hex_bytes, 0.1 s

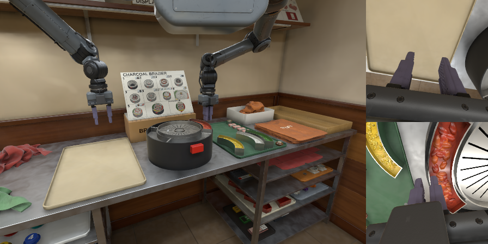R 125 279 950, -1 100 0, -90 -1 -44, 14. L -341 230 767, 0 100 0, 90 0 43, 44. Base. Camera 448, 0 30 95, 100 1 0

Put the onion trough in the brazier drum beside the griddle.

8476F380D800800800D28800800800800800800897800800800
